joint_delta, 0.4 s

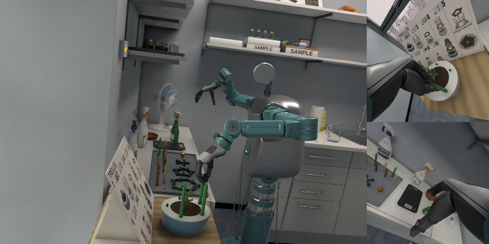R joints 86 66 -36 132 81 -107 55, 411 -290 347, 0 0 -100, 100 0 0, 96, tips 15 -12 123, 21 106 124, 4 106 125. L joints 79 107 -79 106 65 -57 50, 377 627 173, -2 1 -100, -76 -65 1, 3, tips 14 -35 125, 21 -56 125, 5 -52 123. Torso joints 283. Base. Camera 408 1713 607, 6 -98 -20, -99 -9 12

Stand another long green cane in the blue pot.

L501501505500504495497506t500503500i500497500m500497500 B500500500
